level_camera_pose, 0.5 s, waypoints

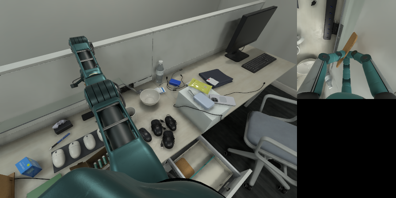R -300 472 542, -22 83 50, -27 -55 79, 1, tips 0 -12 152, 6 4 152, -6 3 151. Base. Head 41 49. Camera 1511, 0 76 65, 100 0 0
R425618385478583550473445579001t500500500i500500500m500500500 B500500500 E500500

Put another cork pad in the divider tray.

R468623397461586534429449548000t500512494i488493492m512493492
